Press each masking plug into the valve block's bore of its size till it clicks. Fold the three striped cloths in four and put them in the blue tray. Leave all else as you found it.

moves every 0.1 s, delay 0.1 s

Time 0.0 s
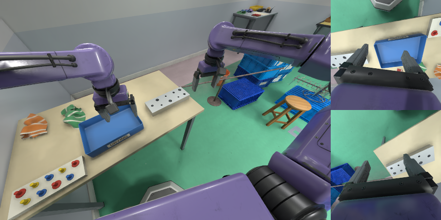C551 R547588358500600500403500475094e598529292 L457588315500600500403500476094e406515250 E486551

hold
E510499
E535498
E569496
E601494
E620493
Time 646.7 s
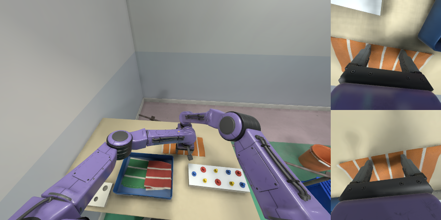C544 R532680362500600500600500491080e557571303 L530680333500600503400500509079e455599304 E503544

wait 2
R500500500
R500501500 L500501500
R500503500 L500503500
R500504500 L500504499
R500505500 L500504500
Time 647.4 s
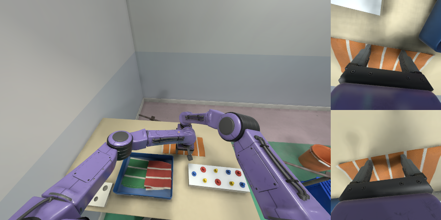C544 R532681363500600500600500491080e557571303 L530681334500600504400500509079e455600304 E503544

R500504500 L500504500
R500504500 L500504500
R500504500 L500505500
R500505500
hold
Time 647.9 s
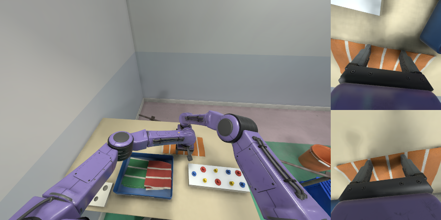C544 R532683363500600501600500491080e557573304 L530682334500600504400500509080e456600304 E503544

hold
hold
hold
R500505500500500500494 L500504500500500500495
hold
hold
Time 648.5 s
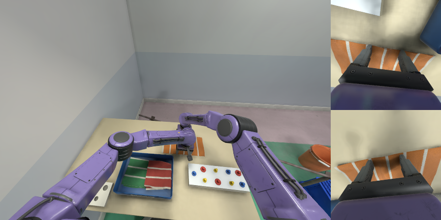C544 R532683363500600501600500491074e557573304 L530682334500600504400500509075e456600304 E503544

R500504500
R500504500499500501495 L500504500499500500494
hold
R500505500500500500494 L500505500500500500495
R500505500500500500500
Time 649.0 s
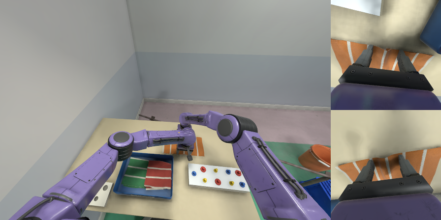C544 R532683363500600500600500491063e557574304 L530682334500600504400500509064e456600304 E503544

R500504500 L499504500
hold
R500505500500500500495 L500504500499500500494
hold
R500504500500500500494 L500505500499500500495
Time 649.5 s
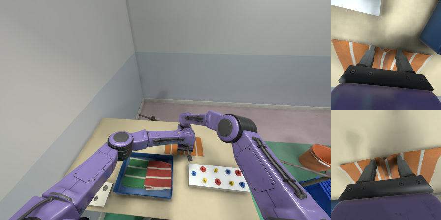C544 R532683363500600501600500491059e557573304 L530682334500600504400500509058e455600305 E503544

hold
R500504500499500501495 L500504501500500500494
R500505500
R500505500500500500495 L499504501500500500495
R500505500500500500500
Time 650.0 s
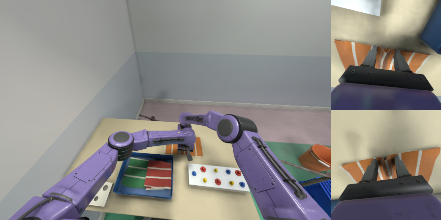C544 R532683363500600500600500491043e557574304 L530682334500600504400500509042e456600305 E503544

hold
hold
R500504500 L500505501
hold
R500505500
L499504500
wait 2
L500505501
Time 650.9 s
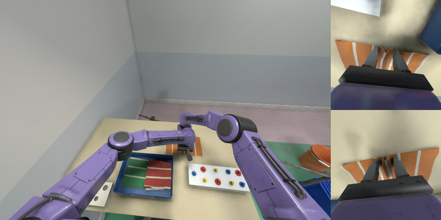C544 R532683363500600500600500491043e557574304 L530682334501600504400500509042e455600305 E503544

R500504500
hold
L500504501
R500505500
hold
hold
hold
hold
L500505501
hold
hold
L500504501
hold
hold
hold
R500504500 L500505501
hold
R500505500
L500504501
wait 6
L500505501
hold
hold
L500504501
hold
hold
hold
R500504500
hold
R500505500
hold
hold
L500505501
hold
R500505500500500500494 L500504501500500500494
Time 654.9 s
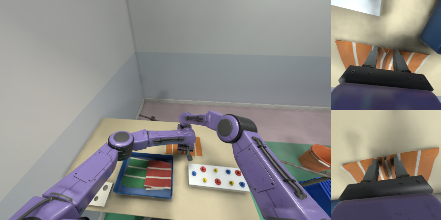C544 R532683363500600501600500491043e557574304 L530682334500600504400500509042e456600305 E503544

hold
hold
hold
L500505501
hold
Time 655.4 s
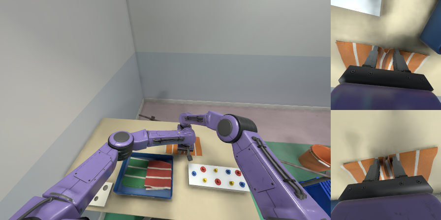C544 R532683363500600501600500491037e557573304 L530682334500600504400500509041e456600305 E503544

R500504500499500500495 L499504501500500500495
hold
R500505500
hold
hold
L500505501
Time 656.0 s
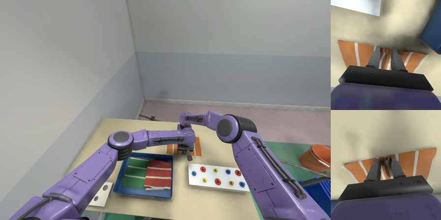C544 R532683363500600500600500491032e557574304 L530682334501600504400500509032e455600305 E503544

hold
hold
L500504501
hold
hold
hold
hold
hold
R501504500
hold
R500505500
hold
hold
hold
L499505501
hold
L500504501
hold
hold
hold
hold
R501504500
hold
R500505500
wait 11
R501504500
hold
R500505500
hold
hold
hold
hold
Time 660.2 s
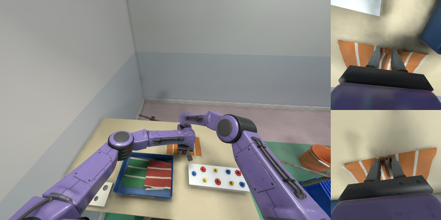C544 R532683363500600500600500491032e557574304 L530682334500600504400500509032e456600305 E503544

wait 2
R501504500500500500494 L499505501500500500494
hold
R501505500 L499504500
hold
R500505500500500500495 L500504501499499500495
hold
